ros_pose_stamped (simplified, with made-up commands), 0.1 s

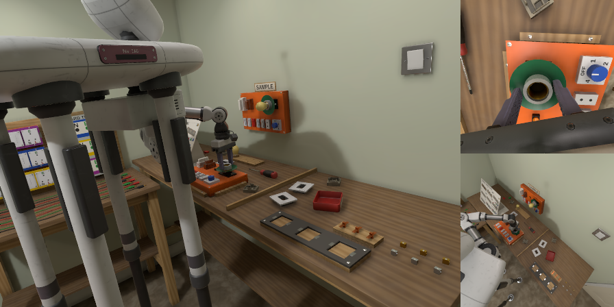R 582 25 92, 0 0 -100, -99 12 0, 53. Base. Camera -395 -673 465, 80 54 -26, 53 -84 -13
pose: {position: {x: 0.5820, y: 0.0245, z: 0.0919}, orientation: {x: -0.662, y: 0.750, z: 0.000, w: 0.001}}
gripper: {position: 0.0529}
base: {forward: 0.0000, left: 0.0000, turn_left: 0.000}

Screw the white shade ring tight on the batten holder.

pose: {position: {x: 0.5820, y: 0.0246, z: 0.0918}, orientation: {x: -0.767, y: 0.642, z: 0.000, w: 0.001}}
gripper: {position: 0.0399}
base: {forward: -0.0001, left: 0.0001, turn_left: 0.000}
